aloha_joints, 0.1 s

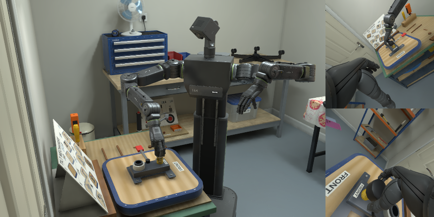R joints 83 42 -97 92 71 -45 21, 592 -124 176, 0 -2 -100, 81 59 -1, 64, tips 12 1 105, 20 77 105, 6 78 105, -8 35 50, -19 34 46. L joints 127 79 -110 123 105 -64 0, 430 252 369, 0 0 -100, -71 70 0, 81, tips 13 10 103, 18 -89 104, 3 -90 105, -11 -90 102, -24 -88 86. Torso joints 764. Base. Camera 1794 303 890, -88 -30 -36, -32 95 -1
[2.223, 1.380, -1.918, 2.150, 1.837, -1.109, -0.006, 1.00, 0.013, 0.010, 0.103, 0.018, -0.089, 0.104, 0.003, -0.090, 0.105, -0.011, -0.090, 0.102, -0.024, -0.088, 0.086, 1.456, 0.727, -1.685, 1.606, 1.241, -0.780, 0.371, 0.79, 0.012, 0.001, 0.105, 0.020, 0.077, 0.105, 0.006, 0.078, 0.105, -0.008, 0.035, 0.050, -0.019, 0.034, 0.046, 0.764, 0.000, 0.000, 0.000]

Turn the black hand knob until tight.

[2.223, 1.380, -1.918, 2.149, 1.837, -1.109, -0.006, 1.00, 0.013, 0.010, 0.103, 0.018, -0.089, 0.104, 0.003, -0.090, 0.105, -0.011, -0.090, 0.102, -0.024, -0.088, 0.086, 1.454, 0.719, -1.684, 1.595, 1.244, -0.779, 0.366, 0.80, 0.012, 0.000, 0.104, 0.020, 0.077, 0.105, 0.006, 0.078, 0.105, -0.008, 0.034, 0.054, -0.018, 0.033, 0.049, 0.764, 0.000, 0.000, 0.000]
